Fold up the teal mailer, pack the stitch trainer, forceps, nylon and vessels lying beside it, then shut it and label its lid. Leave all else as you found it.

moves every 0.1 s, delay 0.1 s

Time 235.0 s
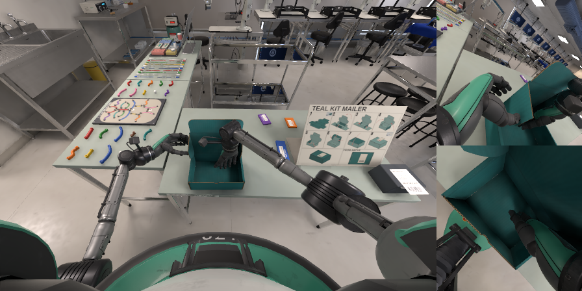C551 R513641327518567428483574565030t556604575i527643597m504653602r482645598l460623585e568584286 L469618352595531500500500400058t515491625i521418625m504418625r487417622l472416609e430601245 E500550

L518501512t501500499
Rm504506492 L512501510t501498499
Lt501497500
Lt500496500
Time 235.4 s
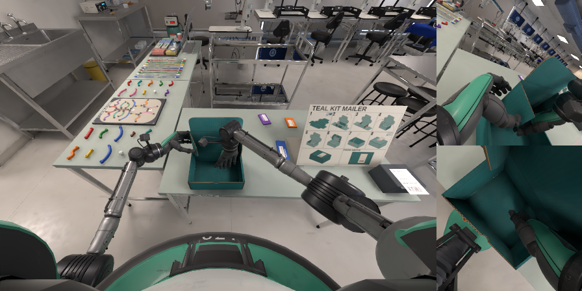C551 R513641327518567428483574565030t556604575i527643597m504653602r482645598l460623585e568584286 L476618355595531500500500400060t515493624i521418625m504418625r487417622l472416609e430601248 E500550

Lt500496501
Li500502500m500502500r500502500l500502500
L501502503t499494500i500505500m500505500r500505500l500505500
Ll500505500
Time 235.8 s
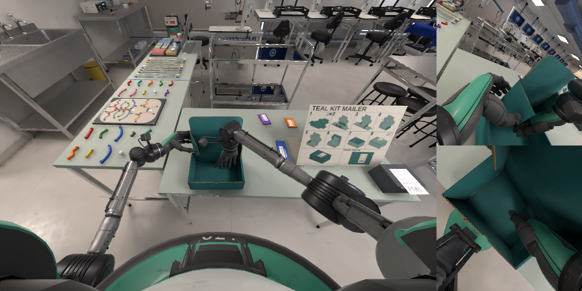C551 R513641327518567428483574565030t556604575i527643597m504653602r482645598l460623585e568584287 L476618356595531500500500400057t516490624i521418625m504418625r487417622l472416609e430601248 E500550

Lt499500500i500505500m500505500r500505500l500505500
Li500505500m500505500r500505500l500505500
Li500505500m500505500r500505500l500505500
L500501502i500505500m500505500r500505500l500505500
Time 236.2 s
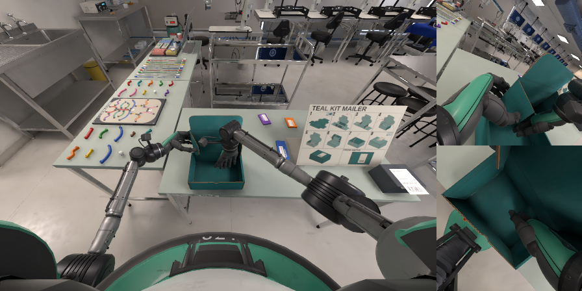C551 R513641327518567428483574565030t556604575i527643597m504653602r482645598l460623585e568584286 L477618356595531500500500400049t516489624i521424625m504425625r487424622l472423609e431601248 E500550

Rm505506493 Li500505500m500505500r500505500l500505500
Li500505500m500505500r500505500l500505500
Li500505500m500505500r500505500l500505500
Li500505500m500505500r500505500l500505500
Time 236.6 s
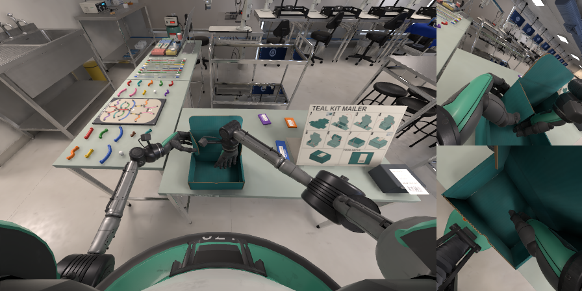C551 R513641327518567428483574565030t556604575i527643597m504653602r482645598l460623585e568584286 L477618356595531501500500400044t515489624i521431626m504431625r487430622l472429609e430601248 E500550

Rm505507491 Li500506500m500501500r500505500l500505500
Lt501489499i500504499m500501499r500505500l500504500
Lt501488499i500502499r500501500
Lt501487499i500503499m500503499r500501500l500503500
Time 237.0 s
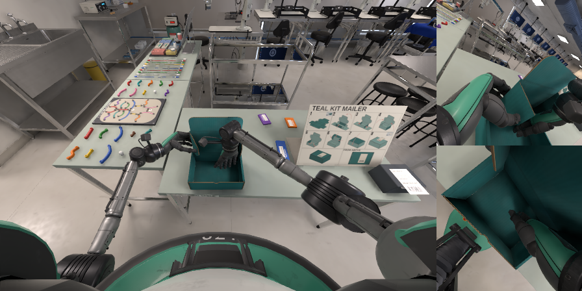C551 R513641327518567428483574565030t556604575i527643597m504654602r482645598l460623585e568584286 L476618356595531501500500400041t514490624i521435626m504433625r487435622l472435609e430601248 E500550

Rm505506492 Li500505499m500504500r501503499l500503500
Lt501492500i500507499l500503500
Rm504506491 Lt501491499i500508498m500505499r501504499l500503500
Lt501490499i500508498m500505499l500503500
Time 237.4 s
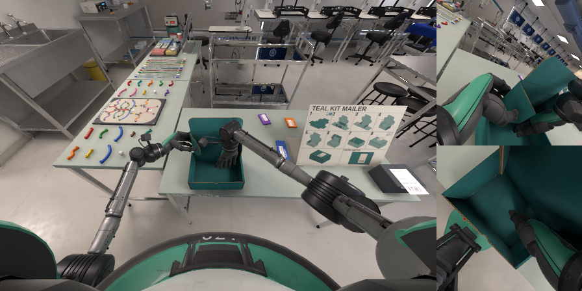C551 R513641327518567428483574565030t556604575i527643597m504654602r482645598l460623585e568584286 L477618356595531501500500400030t515482624i521437625m504436625r488436622l472438609e431601248 E500550

R502508499m504507490 L500502503t501489499i500509498m500506499r500503499l501503500
Rm504506491 L500502504t501489498r500503499l501503500
L500502504t501488498i499509498m500506499r500503499l500503500
Lt501488497i499510497m500507498r499500500l500503500
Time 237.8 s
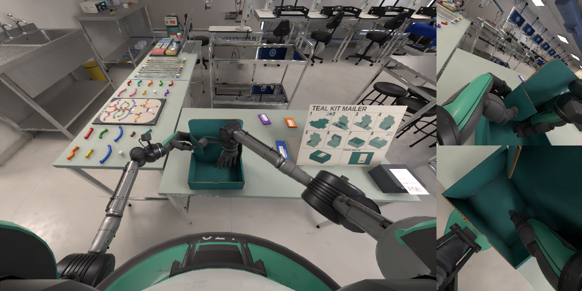C551 R513641327518567428483574565030t556604575i527643597m505654601r482645598l460623585e568584286 L477618356595531501500500400019t515475624i521442625m504440625r488439621l473442609e431601248 E500550

Rm504505493 Lt501488497i499510497m500507498l500503500
Rm504505494 Lt501488497i500511496m500507497l500503500
Lt501488497i500511496m501507497
Lt501488497i499512496m501508497r501501500l500502500
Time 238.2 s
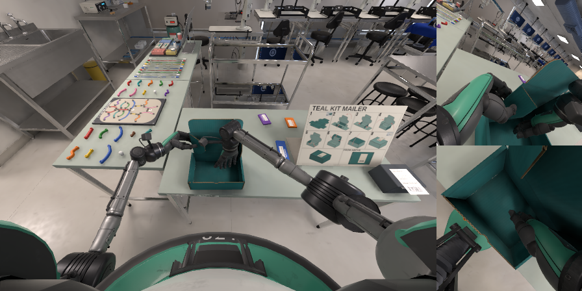C551 R513641327518567428483574565030t556604575i527643597m505653600r482645598l460623585e568584286 L477618356595531501501501400010t515470623i521445624m504444624r487439621l472446609e431601248 E500550

Rm504505495 Lt501487497i499513496m501509498l500502500
Lt501487496i498514495m500509497l500503500
Lt501486496i499515494m500510496r500501500
Rm504506493 L500502500t501486496i498516494m500511496l500503500
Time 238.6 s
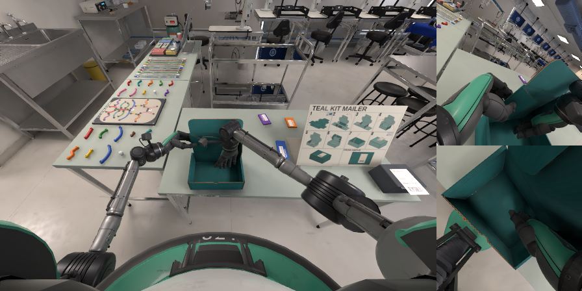C551 R513641327518567428483574565030t556604575i527643597m505653602r482645598l460623585e568584286 L477618356595531501501501400002t516465622i521448625m505447624r488440621l472448609e431601248 E500550

Lt501485495r500501500
Lt501483494i496515493m501510495r500501500
Rm504507491 Lt501480492m501509495r500501500
Rm503506492 Lt501479492i493514493r500502500
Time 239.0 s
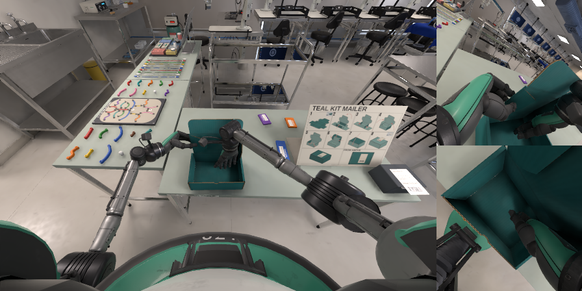C551 R513641327518567428483574565030t556604575i527643597m505653603r482645598l460623585e568584286 L476618357595531501501500400000t516466623i526451625m504449625r488441621l472451609e431601248 E500550

Rm503507491 L500501502t502479491i496515492m501510494
Rm503506492 Lt503478491i496516492m501511494
Lt503477490i496517491r500502499
hold
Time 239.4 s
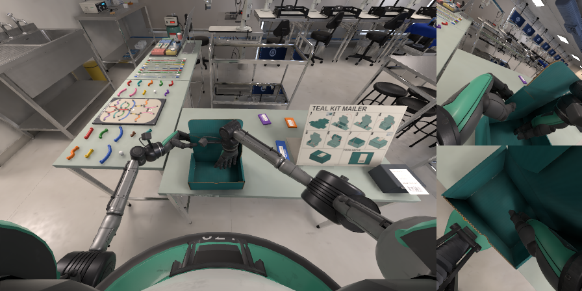C551 R513641327519567428483574564030t556604575i527643597m505654602r482645598l460623585e568584286 L477618357595531501501501400000t515465623i522450625m506449624r488443621l472451609e431601249 E500550

Rm503506491 L500501502t503475489i498518491
hold
Rm503507490 Lt504474488i499519490m500512493r500501500
Rm503505492 Lt505473487i499520489
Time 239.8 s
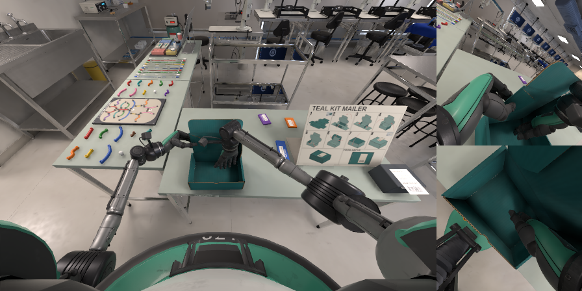C551 R513641327518567428483574565030t556604575i527643597m505654601r482645598l460623585e568584286 L477618357595531501501501400000t514465623i520450625m505449625r488444620l472451609e431601249 E500550

hold
Rm503505493 Lt502485495i500511496m500507497
Rm503508490 Lt499500500i499500500m499500500r500499500
Lt500501500i499499500m500499500r500498500l500499500
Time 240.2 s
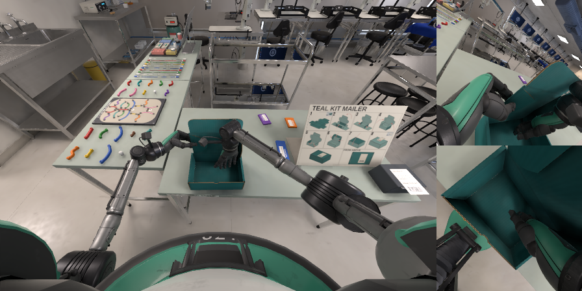C551 R513641327519567428483574565030t556604575i527643597m505653601r482645598l460623585e568584286 L476618357595531501501500400001t515465623i522450625m506449625r488445620l472451609e431601249 E500550

Rm503507491 Lt500502500i499499500m500498500r500497500l500498500
Rm503506492 Li500499499m500498499r500497500l500497500
Rm503506493 Lt500501499i500498499m500498499r500497500l500496500
Rm503507492 Lt500507500i500487500m500488500r500491501l500487500
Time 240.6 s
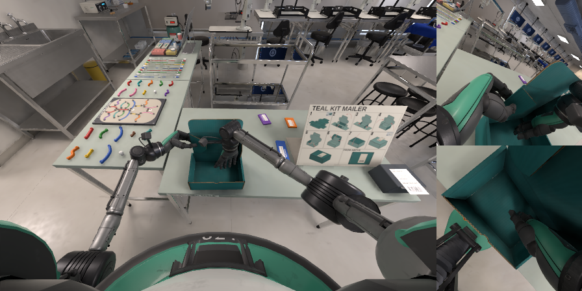C551 R513641327519567428483574565030t556604575i527643597m505654600r482645598l460623585e568584287 L476618357595531501501500400008t514469623i521447625m505445625r488442620l472449609e431601249 E500550

Rm503506493 Lt501515501i500480499m499486500r500489501l500480500
Rm503505494 Lt501523501i500474498m499483500r500484502l500476500
Rm503505493 Lt502527499i500479499m499481500r500482501l499481501
Lt501523498i500489500l500485500
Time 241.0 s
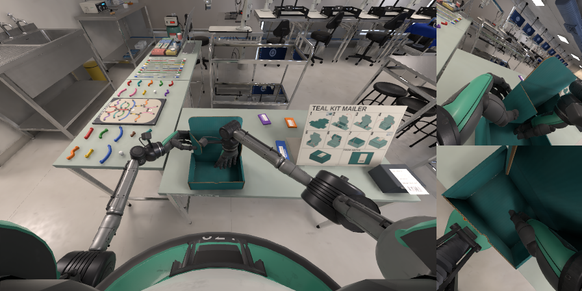C551 R513641327518567428483574565030t556604575i527643597m505654602r482645598l460623585e568584287 L477618357595531501500500400045t515486624i520424624m504429625r488428622l472427610e431601249 E500550

Rm503503496 Lt501516498i500497501l501491499
Rm502501498 Lt503507499
Rm502505493 Lt501494502
Rm502502497 Lt499489502
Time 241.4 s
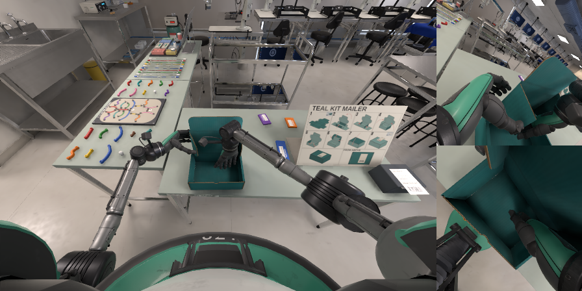C551 R513641327519567428483574564029t556604575i527643597m505653603r482645598l460623585e568584286 L477618357595531501500500400073t517506622i520417625m504417625r488417622l472415609e431601249 E500550

Rm502506491 Lt498487502
Lt498489500
Rm502506490 Lt499492500
Rm502506490 Lt499494500
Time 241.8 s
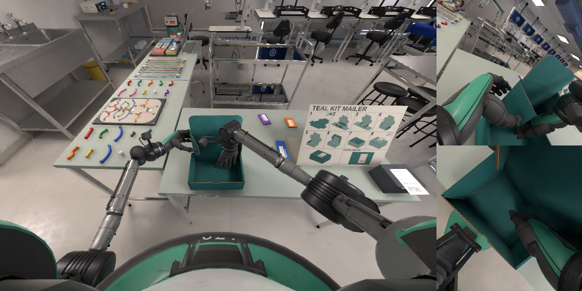C551 R513641327519567428483575564029t556604575i527643597m504653603r482645598l460623585e568584286 L477618357595531501500500400061t515493624i520417625m504417625r488417622l472415609e431601249 E500550

Rm502506490
Rm502506490
Rm502505490 Lt500499500
hold
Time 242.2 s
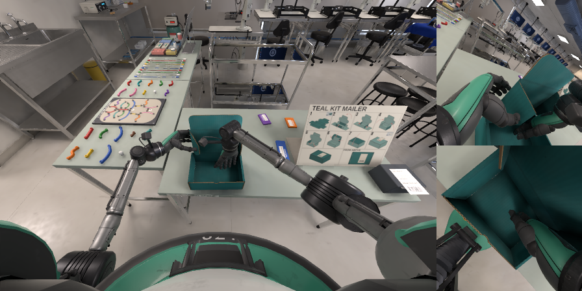C551 R513641327519567428483575564030t556604575i527643597m504653602r482645598l460623585e568584287 L477618357595531501500500400058t514490624i520417625m504417625r488417622l472415609e431601249 E500550

Rm503504492 Lt501500500
Rm503505491 L494502502t500501500
L483502500t500501500
Rm502506493 L475502499t500502500
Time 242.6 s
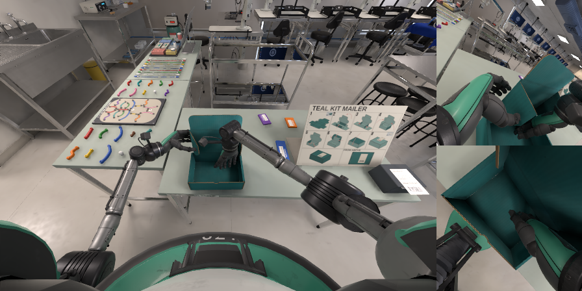C551 R513641327519567428483575564029t556604575i527643597m505653599r482645598l460623585e568584286 L475618357595531501501500400058t515491624i520417625m504417625r488417622l472415609e430601249 E500550

L472502499
Rm502506495 L471501501t501500500
Rm502506495 L471501502t500498500
R502507497497499500500m502506496 L475501497500501502500
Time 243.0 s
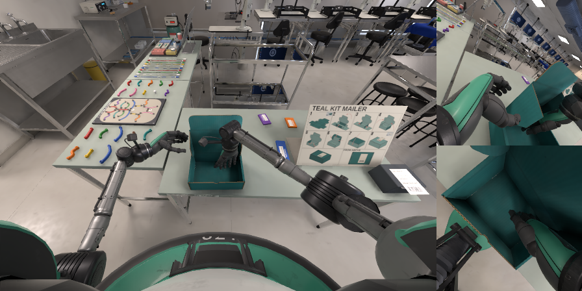C551 R513641327519566428483575564030t556604575i527643597m504653599r482645598l460623585e568584287 L463618356595531501501500400059t515492624i520417625m504417625r488417622l472415609e426600249 E500550

R503507492503499501500 L482501486499502505500t500498500
R504506486508500502500 L486500476498504509500
R504502483511500503500m502503496 L485499469498505511500
R503496480514499504500m501499501 L483499465499506512500
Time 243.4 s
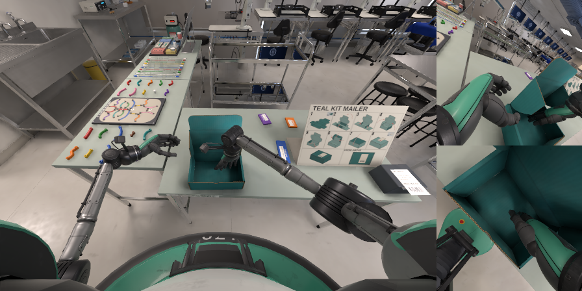C551 R514642323517574435481567572032t556604575i527643597m506659595r482645598l460623585e573586281 L456619348592539497497499400057t515490624i520417625m504417625r488417622l472415609e421598243 E500550

R503490477516499504500m499496506 L483500463498507512500
R503482473517500504500m498495506 L484500463498507512500
R502474469516500504500m498496505 L484500464498506512500
R502470467515500504500 L485500467498506511500
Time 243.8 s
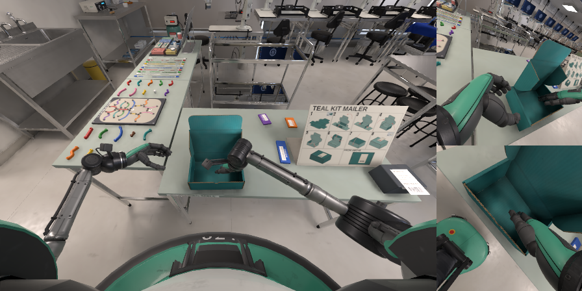C551 R515638314513588455477547585030t556604575i527643597m505654601r482645598l460623585e586588271 L449619333583555488489495401057t515490624i520417625m504417625r488417622l472415609e412594233 E500550

R502471469513500504500 L487500471498506510500
R501479478509500503500 L491500480499504507500
R500489489 L496500491
hold
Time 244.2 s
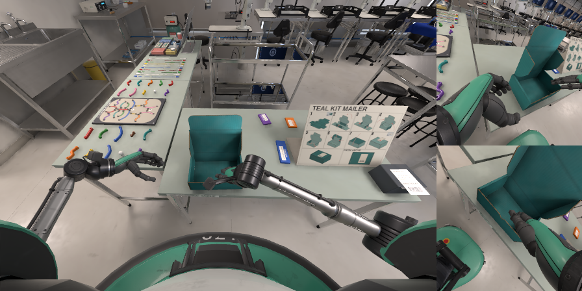C551 R515628304508595471475530592030t556604575i527643597m504653602r482645598l460623585e595587263 L444620323575564483484492402057t515490624i520417625m504417625r488417622l472415609e406590224 E500550

hold
hold
hold
L500500499
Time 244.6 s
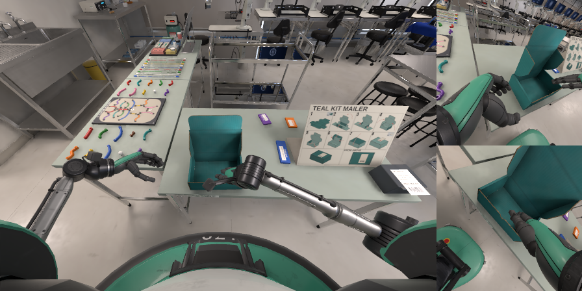C551 R515628304508595470475531592030t556604575i527643597m504653602r482645598l460623585e596587262 L444620322575564482484492402057t515490624i520417625m504417625r488417622l472415609e406590223 E500550

R500500500 L500499498
L500499497
hold
hold
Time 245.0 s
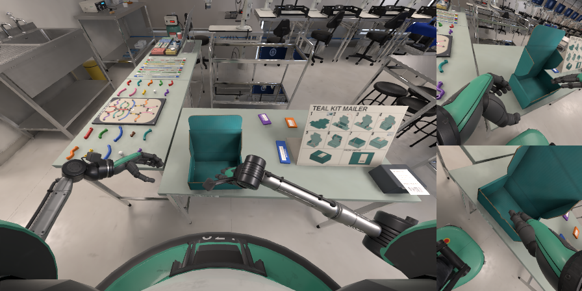C551 R515628304508595470475531592030t556604575i527643597m504653602r482645598l460623585e595587262 L443620322575564482484492402057t515490624i520417625m504417625r488417622l472415609e406589223 E500550

hold
R517504500505504501500
R535509500509508501500
R550512499512511501500e546472468
R554513500513512502500
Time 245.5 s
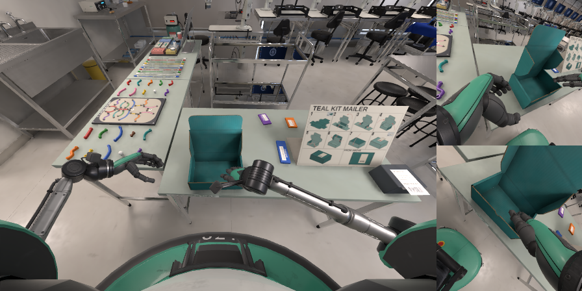C551 R522630304506597475480525595030t556604575i527643597m504653602r482645598l460623585e602584257 L444620322575564482484492402057t515490624i520417625m504417625r488417622l472415609e406589223 E500550

R554513505511512502500
R552513512508511501500
R549513522504510501500
R546513529501508500500
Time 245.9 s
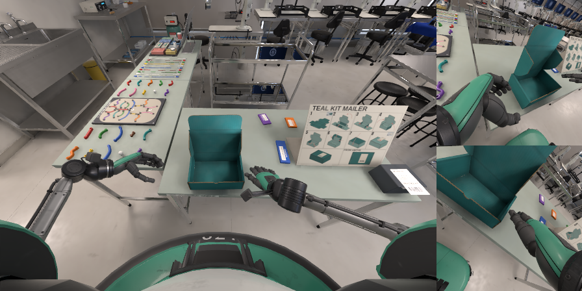C551 R543635307501600490496510599030t556604575i527643597m504653602r482645598l460623585e618570246 L443619322575564482484492402057t515490624i520417625m504417625r488417622l472415609e406589223 E500550

R545513533499507500500
R544512534498507500500
R544512535498507500500
R543511534498507500500
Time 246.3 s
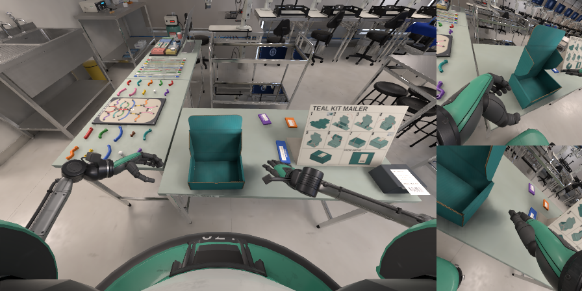C551 R562641319499599489507511599030t556604575i527643597m504653602r482645598l460623585e622563246 L443620322575564482484492402057t515490624i520417625m504417625r488417622l472415609e406589223 E500550

R539510531499506500500
R532508526499505500500
R519505515
R507501506
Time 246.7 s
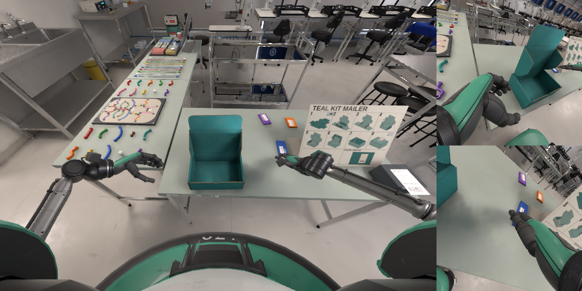C551 R578645332498599486515514598030t556604575i527643597m504653602r482645598l460623585e622563249 L443620322575564482484492402057t515490624i520417625m504417625r488417622l472415609e406589223 E500550

R501500500
hold
hold
hold
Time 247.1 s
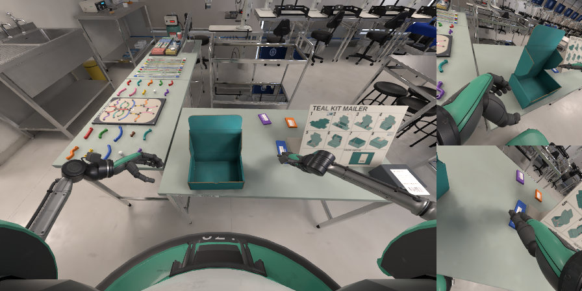C551 R580645334498599486516514598030t556604575i527643597m504653602r482645598l460623585e622563249 L444620322575564482484492402057t515490624i520417625m504417625r488417622l472415609e406589223 E500550

R500510500e498503502
R500519500e495508503
R500522500
R500518500
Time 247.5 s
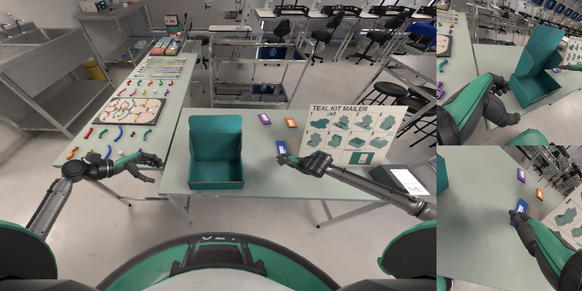C551 R580649334498599486516514598030t556604575i527643597m504653602r482645598l460623585e621564250 L443620322575564482484492402057t515490624i520417625m504417625r488417622l472415609e406589223 E500550

R500514499
R500510499
R500505500
R500502500
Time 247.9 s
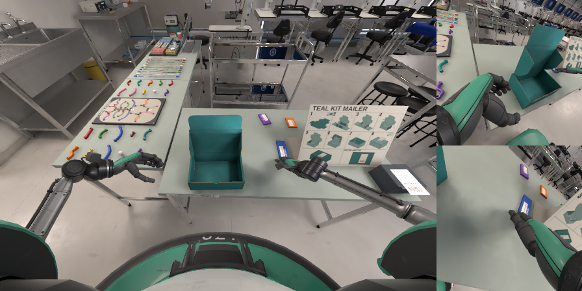C551 R580656334498599486516514598030t556604575i527643597m504653602r482645598l460623585e619568250 L443620322575564482484492402057t515490624i520417625m504417625r488417622l472415609e406589223 E500550

hold
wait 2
R500501500
R500502500
R500502500
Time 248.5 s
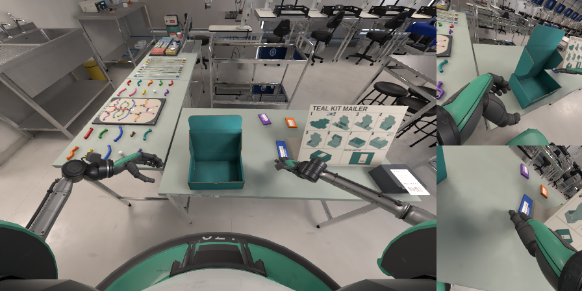C551 R580656334498599487516514598030t556604575i527643597m504653602r482645598l460623585e618568250 L443620322575564482484492402057t515490624i520417625m504417625r488417622l472415609e406589223 E500550

R500502500
R500503500
Rm500499501
hold
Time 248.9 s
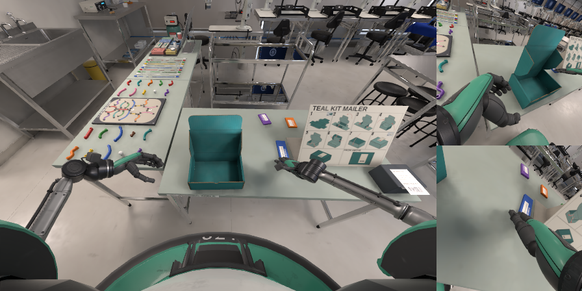C551 R580657334498599487516513598030t556604575i527643597m504654601r482645598l460623585e618569250 L444620322575564482484492402057t515490624i520417625m504417625r488417622l472415609e406589223 E500550

hold
R498500488m500498503
R495500476m500497503
R494501469m500497504
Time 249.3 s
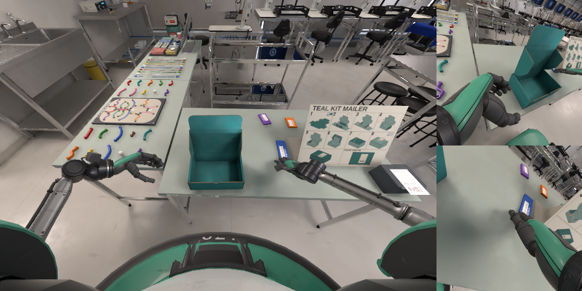C551 R579657332498599487516513598031t556604575i527643597m504655600r482645598l460623585e619568249 L444620322575564482484492402057t515490624i520417625m504417625r488417622l472415609e406589223 E500550

R494501469
R494501469m500497504
R494501469m500497503
R494501469
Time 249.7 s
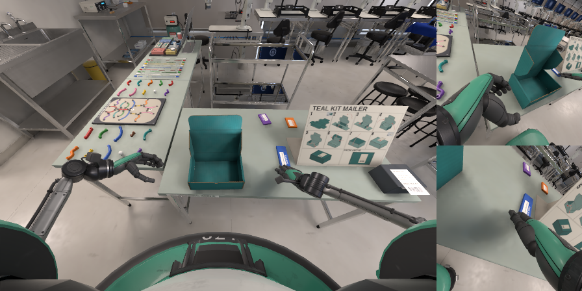C551 R577657320498599488516512598030t556604575i527643597m504655601r482645598l460623585e622564244 L443620322575564482484492402057t515490624i520417625m504417625r488417622l472415609e406589223 E500550

R494501469m500497503
R494501469m500496505
R494501468
R494501469m500495505
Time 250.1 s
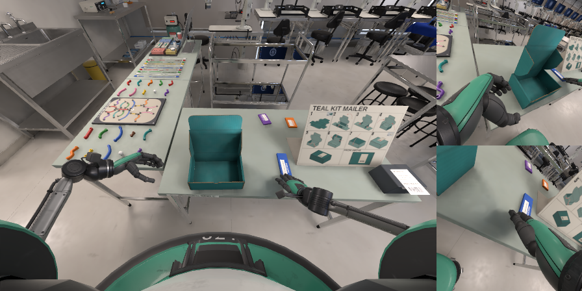C551 R575657308498599488516512598030t556604575i527643597m504655600r482645598l460623585e624560240 L443620322575564482484492402057t515490624i520417625m504417625r488417622l472415609e406589223 E500550

R494501471m500496504
R496501481m500496504
Rm500496505
R500501498
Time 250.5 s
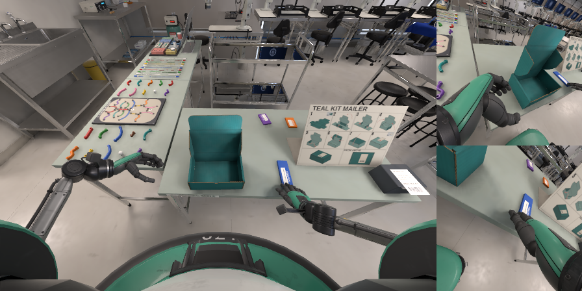C551 R573657298498599488516512598030t556604575i527643597m504654601r482645598l460623585e626556237 L444620322575564482484492402057t515490624i520417625m504417625r488417622l472415609e406589223 E500550

hold
R500499499
R500488500
R499478503
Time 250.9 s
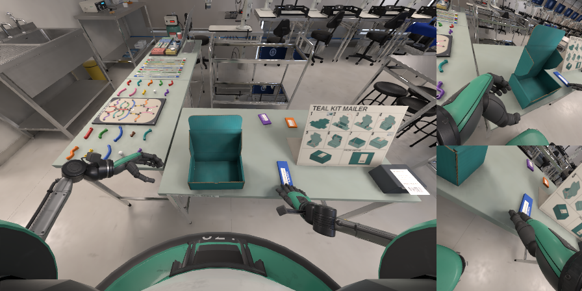C551 R573657297498599488516512598030t556604575i527643597m504653602r482645598l460623585e626556237 L444620322575564482484492402057t515490624i520417625m504417625r488417622l472415609e406589223 E500550

R497476519500499500500m500499500
R495482535501497500500m500503497
R493489547502496500500m500504496
R493493551503496500500e489525514
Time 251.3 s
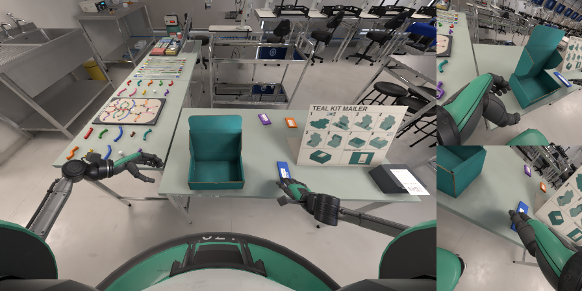C551 R572649304498599488515512598028t556604575i527643597m504651605r482645598l460623585e626554239 L444620322575564482484492402057t515490624i520417625m504417625r488417622l472415609e406589223 E500550

R492495552504496500500e487526518
R492495551504496500500m500501499
R492496550504496499500
R493495550504497499500m500499500
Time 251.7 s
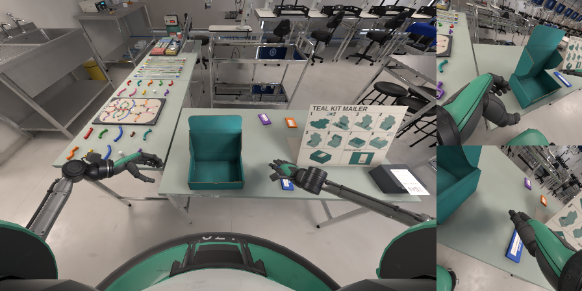C551 R568647325499600492508508599030t556604575i527643597m504654602r482645598l460623585e621564246 L443620322575564482484492402057t515490624i520417625m504417625r488417622l472415609e406589223 E500550

R493495546504497500500
R494496538503497500500
R497498523
hold
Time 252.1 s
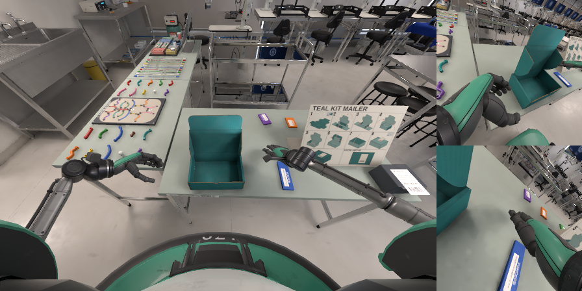C551 R565645344500600496503504600029t556604575i527643597m504653602r482645598l460623585e614572255 L444620322575564482484492402057t515490624i520417625m504417625r488417622l472415609e406589223 E500550

hold
hold
hold
hold
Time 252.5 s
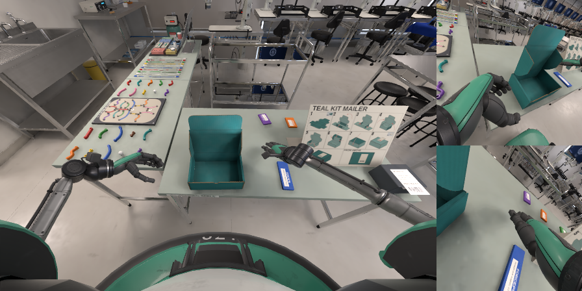C551 R565645347500600496503504600029t556604575i527643597m504653602r482645598l460623585e613573256 L443620322575564482484492402057t515490624i520417625m504417625r488417622l472415609e406589223 E500550

B505499499
B514498498
B524496497
B532495496
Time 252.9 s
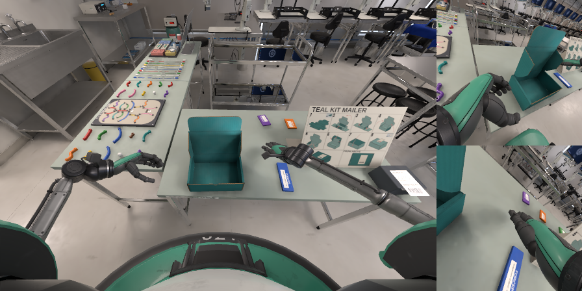C551 R565644347500600497503503600029t556604575i527643597m504653602r482645598l460623585e613573257 L444619322575564483484492402057t515490624i520417625m504417625r488417622l472415609e406589223 E500550

B537494495
B540494495
B539494495
B535495495
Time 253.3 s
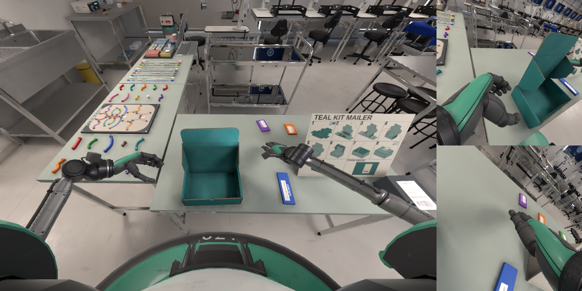C551 R565645346500600496503504600029t556604575i527643597m504653602r482645598l460623585e613573254 L443620322575564482484492402057t515490624i520417625m504417625r488417622l472415609e406589220 E500550

B528496496
B520497497
B511498499
hold
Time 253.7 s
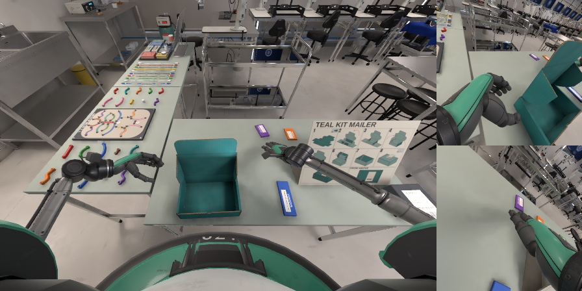C551 R565645346500600496503504600029t556604575i527643597m504653602r482645598l460623585e613573255 L443620321575564482484491402057t515490624i520417625m504417625r488417622l472415609e406589221 E500550

hold
hold
hold
hold
